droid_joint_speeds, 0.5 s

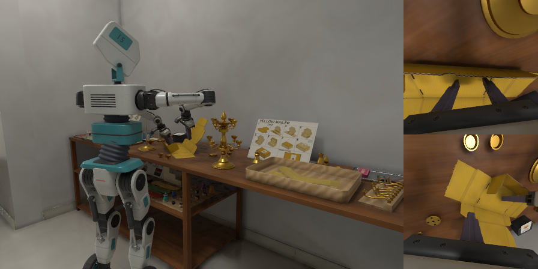R joints 96 67 -110 121 62 -59 99, 491 -276 131, 46 6 -89, 50 80 32, 0. L joints 85 -3 -123 51 96 -34 22, 631 -66 19, 38 -29 -88, 61 79 0, 69. Torso joints 397. Base. Camera -1238 -996 483, 93 33 -17, 34 -94 0

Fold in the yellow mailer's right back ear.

[-0.25, 0.06, 0.02, -0.40, 0.01, 0.32, 0.26, 1.00, 0.00, 0.00, 0.00, 0.00, 0.00, 0.00, 0.00, 0.46, 0.000, 0.000, 0.000, 0.000]
